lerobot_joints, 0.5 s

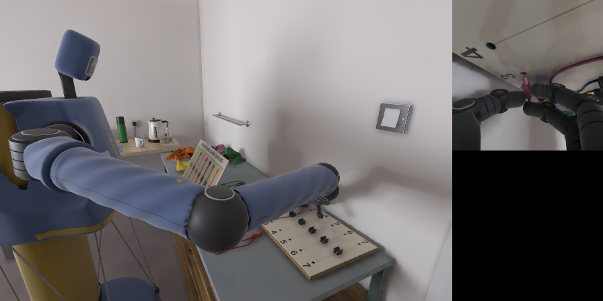R joints 84 37 -90 74 -43 25 -30, 1007 -81 46, 21 74 -64, -96 27 0, 0, tips 0 -14 159, 15 13 160, -15 4 159. Torso joints 560. Base. Camera 519 -889 566, 13 95 -29, 99 -14 -1
{"j1.pos": 83.5, "j2.pos": 36.6, "j3.pos": -89.8, "j4.pos": 73.6, "j5.pos": -43.1, "j6.pos": 24.6, "j7.pos": -29.6, "grip.pos": 0, "thumb_x.pos": 0.0, "thumb_y.pos": -14.4, "thumb_z.pos": 158.5, "index_x.pos": 15.2, "index_y.pos": 12.8, "index_z.pos": 159.7, "middle_x.pos": -15.2, "middle_y.pos": 4.1, "middle_z.pos": 159.2, "t1.pos": 559.5, "forward.pos": 0.0, "left.pos": 0.0, "turn_left.pos": 0.0}

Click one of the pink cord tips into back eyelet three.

{"j1.pos": 83.2, "j2.pos": 36.7, "j3.pos": -89.8, "j4.pos": 73.1, "j5.pos": -42.9, "j6.pos": 25.1, "j7.pos": -30.0, "grip.pos": 0, "thumb_x.pos": 0.0, "thumb_y.pos": -13.6, "thumb_z.pos": 157.6, "index_x.pos": 15.2, "index_y.pos": 10.6, "index_z.pos": 158.7, "middle_x.pos": -15.2, "middle_y.pos": 4.2, "middle_z.pos": 159.3, "t1.pos": 559.6, "forward.pos": 0.0, "left.pos": 0.0, "turn_left.pos": 0.0}
